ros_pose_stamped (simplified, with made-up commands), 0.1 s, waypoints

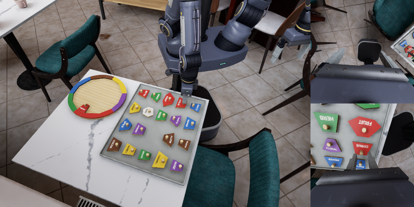R 354 -212 804, 0 0 -100, -93 36 0, 32. L 418 172 1025, 0 0 -100, 0 -100 0, 110. Base. Camera 944 -489 1532, -62 14 -77, 22 98 0
right_pose: {position: {x: 0.3536, y: -0.2115, z: 0.8044}, orientation: {x: -0.564, y: 0.826, z: 0.000, w: 0.001}}
right_gripper: {position: 0.0320}
left_pose: {position: {x: 0.4179, y: 0.1715, z: 1.0249}, orientation: {x: -1.000, y: 0.000, z: 0.001, w: 0.000}}
left_gripper: {position: 0.1100}
base: {forward: 0.0000, left: 0.0000, turn_left: 0.000}

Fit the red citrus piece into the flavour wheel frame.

right_pose: {position: {x: 0.3541, y: -0.2124, z: 0.7979}, orientation: {x: -0.564, y: 0.826, z: -0.002, w: -0.001}}
left_pose: {position: {x: 0.4178, y: 0.1705, z: 1.0250}, orientation: {x: -1.000, y: 0.000, z: 0.000, w: 0.001}}
base: {forward: -0.0002, left: 0.0000, turn_left: 0.000}
